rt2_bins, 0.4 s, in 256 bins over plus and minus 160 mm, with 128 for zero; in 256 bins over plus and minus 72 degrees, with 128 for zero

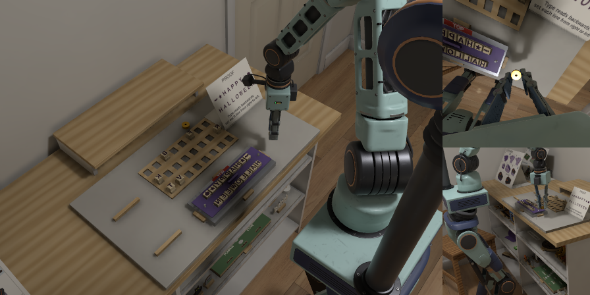R 382 -164 99, 0 0 -100, 62 -78 0, 24. Base. Camera -126 626 1095, 44 -49 -76, -76 -65 -2

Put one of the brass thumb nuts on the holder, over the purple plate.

0 128 156 129 128 128 195 229 128 128 128
